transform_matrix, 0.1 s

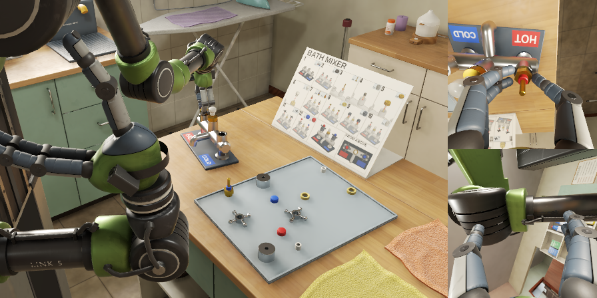R 76 -219 1464, -72 3 69, -69 2 -72, 126, tips 0 -75 146, 12 74 147, -12 74 147. L 307 707 972, 2 -3 -100, -27 96 -4, 28, tips 0 24 144, 12 -20 146, -12 -22 146. Base. Camera 220 -660 1666, 10 84 -53, 99 -11 0
right matrix: 0.037 -0.693 -0.720 0.076 0.999 0.023 0.029 -0.219 -0.003 -0.720 0.694 1.464; gripper: 0.126; thumb: 0.000 -0.075 0.146; index: 0.012 0.074 0.147; middle: -0.012 0.074 0.147
left matrix: -0.963 -0.269 0.017 0.307 -0.269 0.963 -0.032 0.707 -0.008 -0.036 -0.999 0.972; gripper: 0.028; thumb: 0.000 0.024 0.144; index: 0.012 -0.020 0.146; middle: -0.012 -0.022 0.146
base: 0.000 0.000 0.000

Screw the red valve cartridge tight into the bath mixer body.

right matrix: 0.037 -0.694 -0.719 0.076 0.999 0.023 0.028 -0.219 -0.003 -0.720 0.694 1.464
left matrix: -0.612 -0.791 0.028 0.307 -0.791 0.611 -0.018 0.708 -0.003 -0.034 -0.999 0.972; thumb: 0.000 0.023 0.144
